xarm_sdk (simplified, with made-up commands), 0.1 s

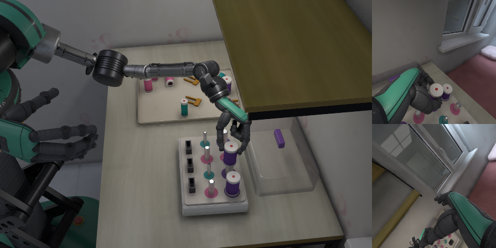R 466 -158 506, 51 84 -16, 84 -53 -10, 96, tips 15 -12 123, 21 106 124, 4 106 125, -13 107 122, -28 104 102. L 705 129 161, -1 -65 -76, -100 -1 1, 20, tips 15 -23 124, 15 -70 125, 6 -45 63, -10 -43 56, -22 -42 51. Base. Camera 790 -550 946, -21 67 -71, 96 27 -3
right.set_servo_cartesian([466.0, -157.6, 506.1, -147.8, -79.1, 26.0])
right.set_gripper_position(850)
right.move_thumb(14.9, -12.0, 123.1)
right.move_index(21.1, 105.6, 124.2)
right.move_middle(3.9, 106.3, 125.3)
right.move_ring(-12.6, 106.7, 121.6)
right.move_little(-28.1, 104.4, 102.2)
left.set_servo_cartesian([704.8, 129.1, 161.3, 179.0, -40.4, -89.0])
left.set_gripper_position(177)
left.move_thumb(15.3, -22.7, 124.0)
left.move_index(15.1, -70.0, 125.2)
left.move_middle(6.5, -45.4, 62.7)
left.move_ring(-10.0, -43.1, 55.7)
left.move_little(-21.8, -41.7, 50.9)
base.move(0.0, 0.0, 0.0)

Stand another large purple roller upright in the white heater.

right.set_servo_cartesian([465.8, -157.7, 506.1, -148.0, -79.1, 26.2])
left.set_servo_cartesian([705.0, 129.0, 149.9, 179.0, -40.5, -89.0])
left.set_gripper_position(44)
left.move_thumb(16.1, -34.5, 121.4)
left.move_index(16.2, -58.7, 122.5)
left.move_middle(6.5, -44.6, 63.2)
left.move_ring(-10.3, -42.5, 55.8)
left.move_little(-21.4, -41.7, 50.9)
